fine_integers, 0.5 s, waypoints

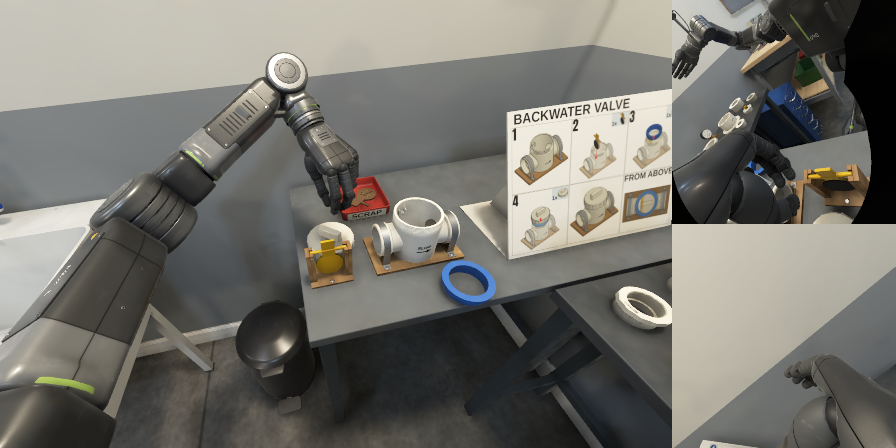R 439 -470 381, 98 0 -21, -1 -100 -1, 96, tips 15 -12 123, 21 106 124, 4 106 125, -13 107 122, -28 104 102. L 530 167 162, -7 -11 -99, 54 83 -13, 14, tips 15 -32 124, 23 -61 125, 6 -61 125, -10 -40 66, -21 -39 59. Base. Head 18 33. Camera 164 26 465, 69 26 -67, 30 -95 -5
43919,-46960,38082,-24426,207,-19636,9600,1492,-1202,12307,2112,10565,12424,394,10633,12532,-1256,10669,12163,-2816,10436,10223,52977,16682,16164,-8777,-29726,1913,1420,1513,-3199,12420,2330,-6146,12517,600,-6092,12489,-957,-4015,6553,-2132,-3920,5935,0,0,0,3122,5752

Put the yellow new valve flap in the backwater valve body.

43914,-46961,38109,-24415,202,-19656,9600,1492,-1201,12307,2112,10562,12425,393,10631,12533,-1256,10666,12164,-2816,10434,10224,47711,16228,14853,-14908,-27579,173,1415,1517,-3169,12443,2330,-6070,12514,602,-6097,12486,-961,-3972,6535,-2126,-3942,5942,2,-3,-1,3113,5749
